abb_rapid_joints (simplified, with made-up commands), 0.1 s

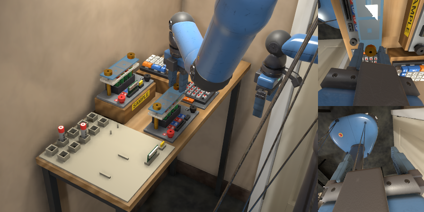R joints 1 -47 129 0 -82 -1, 151 -216 98, 0 0 -100, 0 -100 0, 94. L joints -45 22 69 0 -92 126, 429 -132 105, 0 0 -100, 99 -16 0, 36. Torso joints 833. Base. Camera -169 864 876, 45 -67 -60, -82 -58 3
T_ROB_R: MoveAbsJ [0.6,-46.8,129.0,0.0,-82.1,-0.5], v10, fine, tool0;
T_ROB_R: g_MoveTo 94.0;
T_ROB_L: MoveAbsJ [-44.8,22.5,69.3,0.0,-91.5,125.7], v10, fine, tool0;
T_ROB_L: g_MoveTo 35.8;
Set_torso [832.8];
Set_base [0.0,0.0,0.0];

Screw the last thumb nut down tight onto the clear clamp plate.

T_ROB_L: MoveAbsJ [-44.8,22.4,69.6,-0.1,-91.7,152.6], v20, fine, tool0;
T_ROB_L: g_MoveTo 22.8;
